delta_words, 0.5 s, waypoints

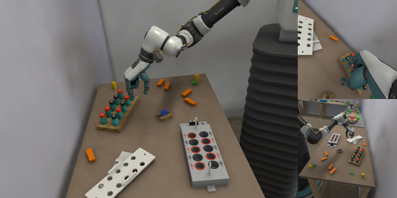R -88 493 797, 8 100 3, -98 8 -18, 20, tips 15 23 124, 15 71 125, 6 43 74, -10 40 66, -21 39 60. Base. Camera 667, -6 55 83, 99 10 0

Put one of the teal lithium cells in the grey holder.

R left 60 up 9 away 55 tipnear 1 cw 14 tipleft 4 close 1t500500500i500500500m500500499r500500500 B500500500
